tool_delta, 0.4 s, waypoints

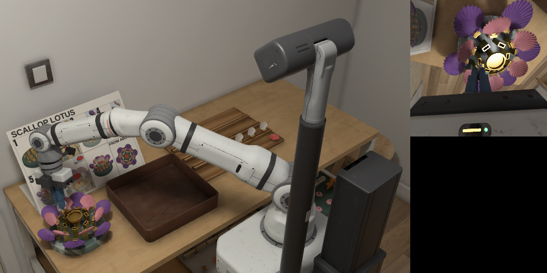R -453 1085 1133, 9 97 -22, 91 -17 -38, 3. Base. Camera 1205, 0 59 81, 100 0 0

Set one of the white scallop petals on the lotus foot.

R502498510499499500497 B501500500
